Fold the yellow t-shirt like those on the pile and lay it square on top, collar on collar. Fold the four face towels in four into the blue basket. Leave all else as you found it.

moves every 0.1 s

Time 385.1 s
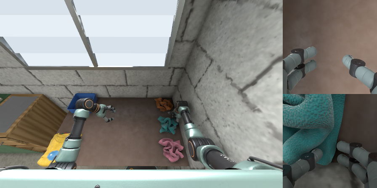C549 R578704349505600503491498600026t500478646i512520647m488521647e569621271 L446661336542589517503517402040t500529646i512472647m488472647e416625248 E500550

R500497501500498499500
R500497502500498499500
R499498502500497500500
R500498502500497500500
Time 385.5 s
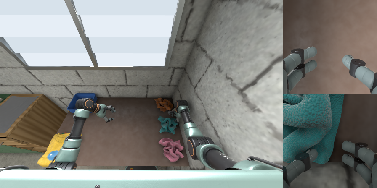C549 R578703350506600503488498599038t500472646i512527647m488527647e569621272 L446661336542589517503517402040t500529646i512472647m488472647e416625248 E500550

R500497501
hold
R500499499
hold
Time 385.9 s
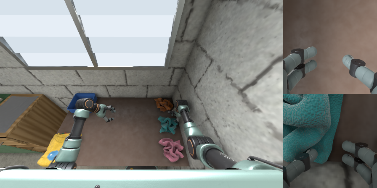C549 R578703350506600503487498599038t500472646i512527647m488527647e568620273 L446661336542589517503517402040t500529646i512472647m488472647e416625248 E500550

hold
hold
R501504497
R501508494
R502507490
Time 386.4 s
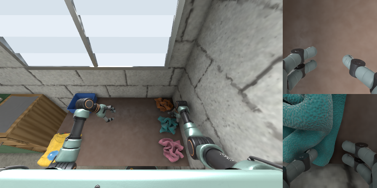C549 R578705349506600503487498599038t500472646i512527647m488527647e568621272 L446661336542589517503517402040t500529646i512472647m488472647e416625248 E500550

R502503488
R502501487
R501501488
R500501493
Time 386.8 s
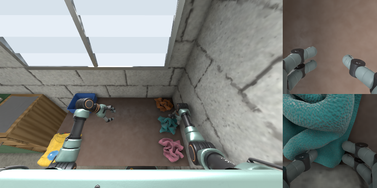C549 R579706345506600503487498599038t500472646i512527647m488527647e569623268 L446661336542589517503517402040t500529646i512472647m488472647e416625248 E500550

R500500497499500500500
hold
hold
hold
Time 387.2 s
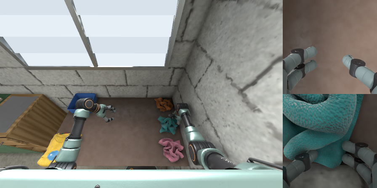C549 R579706344506600502487499599038t500472646i512527647m488527647e569623268 L446661336542589517503517402040t500529646i512472647m488472647e416625248 E500550

hold
R500501498
R500502499
R500503499
R500503499
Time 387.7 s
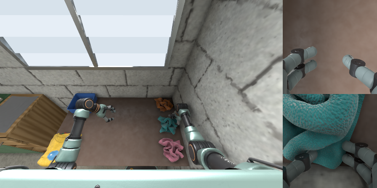C549 R579707344506600502487499599038t500472646i512527647m488527647e569623268 L446661336542589517503517402040t500529646i512472647m488472647e416625248 E500550

R500503499
hold
hold
R501503499
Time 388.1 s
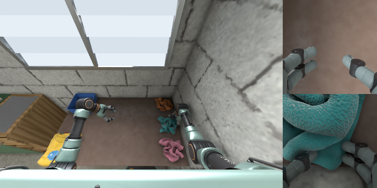C549 R579707345506600502487499599038t500472646i512526646m488527647e569622269 L446661336542589517503517402040t500529646i512472647m488472647e416625249 E500550

hold
Ri500501501
Rt500501500i500502501
Rt500501499
Ri500501501m500499500
Rt500507499i500496500m500495499
Rt500513497i500491498m500490497
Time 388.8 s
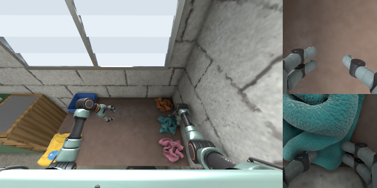C549 R579707345506600502487499599037t500471645i512526646m488526647e569622269 L446661336542589517503517402040t500529646i512472647m488472647e416625249 E500550

Rt500520494i500486496m500486496
Rt500521492i500483495m500485495
Rt500514495m500489497
R500501497t500503500i500493499m500495500
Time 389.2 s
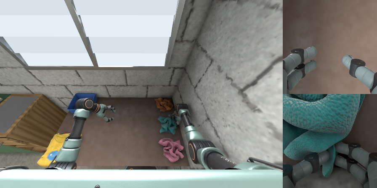C549 R579708345506600502487499599005t500491639i512514643m488512642e569622268 L446661336542589517503517402040t500529646i512472647m488472647e416625248 E500550

R500501497t500497503i500498501m500500502
R500502497t500496504i500500502m500501502
Rt500496503m500502502
Rt500496503i500501502
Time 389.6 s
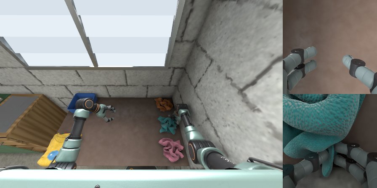C549 R579708345506600503487498599007t500489642i512513644m488513645e569622269 L446661336542589517503517402040t500529646i512472647m488472647e416625248 E500550

R500503497
Rt500496502
Rt500494502i500503502m500502501
Rt500492502i500506502m500505501
Rt500490503i500507502m500506501
Rt500490503i500508503
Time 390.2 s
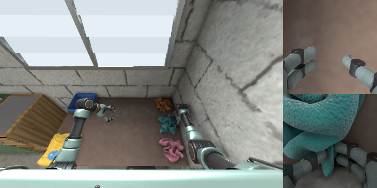C549 R579708345506600503487498599012t500486643i512513644m488518647e569622269 L446661336542589517503517402040t500529646i512472647m488472647e416625248 E500550

Rt500489503i500510503m500503500
Rt500488503i500511503
R500503497t500487504i500512504
Rt500489504i500510504m500499500
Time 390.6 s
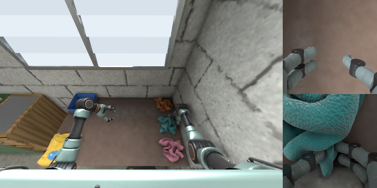C549 R579708345506600502487498599018t500483644i512516645m488520647e569622269 L446661336542589517503517402040t500529646i512472647m488472647e417625249 E500550

Rt500492503i500507503
R501503497t500500501i500501501m500496499
Rt500505499i500497499m500494498
Rt500507498i500495499m500493498
Rt500512495i500490497m500490497
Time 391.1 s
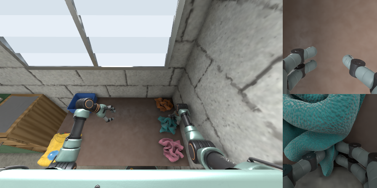C549 R579708345506600502487499599014t500485644i512517646m488515645e569622269 L446661336542589517503517402040t500529646i512472647m488472647e417625249 E500550

Rt500515494i500487496m500489497
R500502497t500517492i500482494m500486495
Rt500517491i500481493m500485494
R501502496t500518490i500481492m500484493
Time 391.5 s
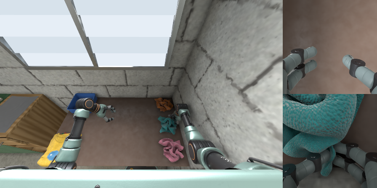C549 R579708345506600503487498599002t500492642i512512644m488510644e569622268 L446661336542589517503517402040t500529646i512472647m488472647e416625248 E500550

R501503496t500517491i500483493
Rt500516492i500484494m500486494
Rt500515492i500485494m500487494
Rt500514493i500485495m500487495
Rt500517491i500483493m500485493
Rt500521488i500480491m500481491
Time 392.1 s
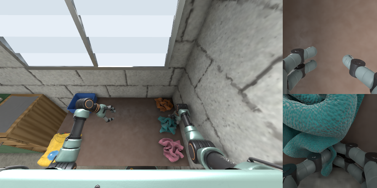C549 R579708345506600503487498599001t500493642i512512644m488510645e569622269 L446661336542589517503517402040t500529646i512472647m488472647e416625248 E500550

R501504496t500522487i500479491
Rm500480491
R501503496
hold
R501503496m500480490
hold
Ri500479490
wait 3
R499495498500501500500
R498489497
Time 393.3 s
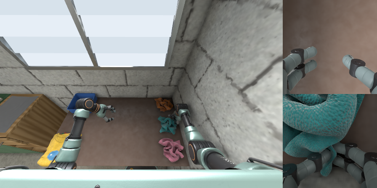C549 R579707345506600503488498599001t500493642i512511645m488510645e569622268 L446661336542589517503517402040t500529646i512472647m488472647e416625248 E500550

R497485498500502500500i500479490
R497483499500502500500
R497482500500503500500t500522486
R496481500500503500500
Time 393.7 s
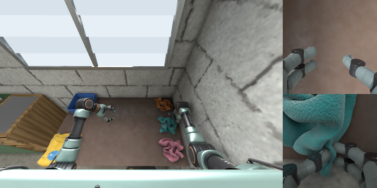C549 R577700345506600503491498600001t500493642i512511645m488510645e569623266 L446661336542589517503517402040t500529646i512472647m488472647e416625248 E500550

R492477501501503502500
R488471502501503503500
R486468501501502503500
R485468501501503503500
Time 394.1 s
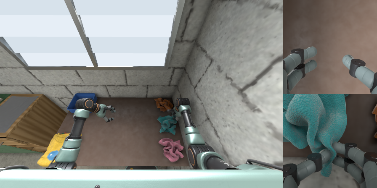C549 R572688346502600504495496600001t500493642i512511645m488510645e568624264 L445661336542589517503517402040t500529646i512472647m488472647e416625248 E500550

R485468501501503503500
R486469502501503503500
R485468502501503503500
R485468502502503504500
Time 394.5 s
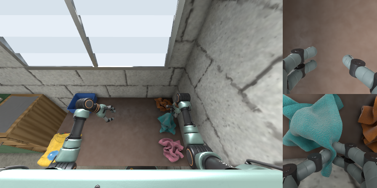C549 R566676347498600506499494600000t500493642i512511645m488510645e566625264 L446661336542589517503517402040t500529646i512472647m488472647e416625248 E500550

R482466503503502505500
R479464504505500506500
R477463506506500506500
R477464506506500506500
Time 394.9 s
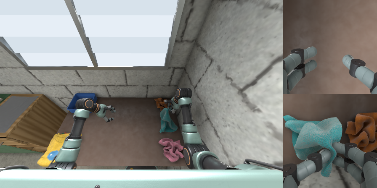C549 R557661349491599513501487599000t500493642i512511645m488510645e562625265 L446661336542589517503517402040t500529646i512472647m488472647e416625248 E500550

R477464506506500506500
R477464506506500506500i500479490
R477463506506500506500
R478465506506500506500
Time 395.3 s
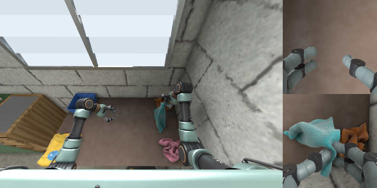C549 R547646353482596522502478598000t500493642i512511645m488510645e557624267 L446661336542589517503517402040t500529646i512472647m488472647e416625248 E500550

R479465506506500507500
R481467506506500507500
R483468506506500506500
R484468506506500506500
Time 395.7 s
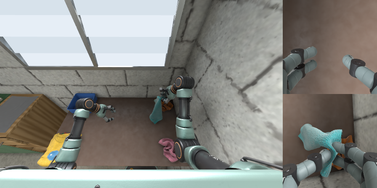C549 R539632356474592530505470595000t500493642i512511645m488510645e553622271 L446661336542589517503517402040t500529646i512472647m488472647e416625248 E500550

R483468505506500506500
R483468506506500506500
R483469506506499506500
R484470505506499506500
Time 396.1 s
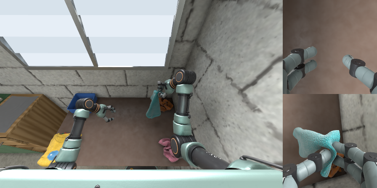C549 R531618359466586538507462592000t500493642i512511645m488510645e548619275 L446661336542589517503517402040t500529646i512472647m488472647e416625248 E500550

R490480503504500504500
hold
R500498499500500501500
R501499498
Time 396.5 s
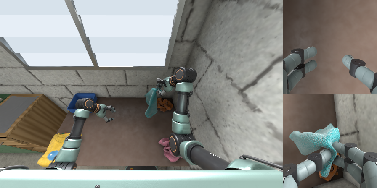C549 R530616360464585539508461592000t500493642i512511645m488510645e547618276 L446661336542589517503517402040t500529646i512472647m488472647e416625248 E500550

hold
hold
hold
hold
